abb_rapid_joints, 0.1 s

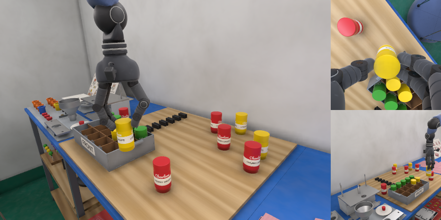R joints 125 35 -114 135 -69 17 42, 537 -133 190, 0 -1 -100, -82 57 0, 36, tips 0 -30 176, 15 29 178, -15 29 178. Torso joints 623. Base. Camera 373 -635 388, 49 81 -32, 85 -53 -5
MoveAbsJ [124.7,35.1,-114.5,135.2,-68.6,17.4,42.0], vmax, fine, tool0;
g_MoveTo 36.1;
Set_thumb [0.0,-29.8,176.3];
Set_index [15.2,28.9,177.9];
Set_middle [-15.2,28.8,178.0];
Set_torso [622.8];
Set_base [0.0,0.0,0.0];

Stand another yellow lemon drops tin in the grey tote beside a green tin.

MoveAbsJ [124.4,29.7,-111.7,132.8,-67.4,19.3,46.0], vmax, fine, tool0;
g_MoveTo 21.6;
Set_thumb [0.0,-16.2,172.4];
Set_index [15.2,18.6,175.0];
Set_middle [-15.2,18.5,175.1];
Set_torso [621.9];
